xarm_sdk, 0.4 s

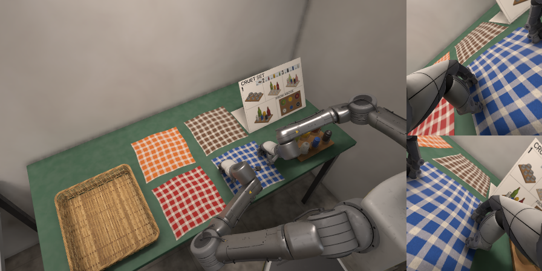R 582 76 16, 0 0 -100, 99 10 0, 49, tips 13 18 134, 25 83 135, 7 83 135, -11 83 132. L 560 282 16, 1 0 -100, -99 -11 -1, 50, tips 13 -18 134, 25 -84 135, 7 -84 135, -11 -83 132. Base. Camera -28 629 1165, 59 -21 -78, -36 -93 -1
right.set_servo_cartesian([581.7, 75.8, 16.1, 179.8, 0.1, 95.8])
right.set_gripper_position(400)
right.move_thumb(13.2, 18.1, 134.0)
right.move_index(25.1, 83.2, 135.4)
right.move_middle(6.6, 83.0, 135.3)
right.move_ring(-11.1, 82.8, 131.7)
left.set_servo_cartesian([559.6, 282.4, 16.0, -179.6, 0.1, -83.7])
left.set_gripper_position(409)
left.move_thumb(13.2, -17.8, 134.0)
left.move_index(25.1, -83.8, 135.3)
left.move_middle(6.8, -84.0, 135.1)
left.move_ring(-11.1, -83.1, 131.6)
base.move(0.0, 0.0, 0.0)

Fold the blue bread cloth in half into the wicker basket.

right.set_servo_cartesian([581.3, 76.6, 13.1, 180.2, 0.0, 96.1])
right.set_gripper_position(110)
right.move_thumb(15.4, 43.1, 129.5)
right.move_index(23.7, 68.5, 133.5)
right.move_middle(6.6, 74.1, 133.8)
right.move_ring(-11.1, 75.3, 131.7)
left.set_servo_cartesian([559.0, 282.0, 12.8, -179.9, 0.0, -83.8])
left.set_gripper_position(107)
left.move_thumb(14.6, -34.6, 130.6)
left.move_index(24.2, -73.2, 133.8)
left.move_middle(6.7, -75.9, 133.6)
left.move_ring(-11.1, -77.6, 131.6)
base.move(-0.1, 0.0, 0.0)
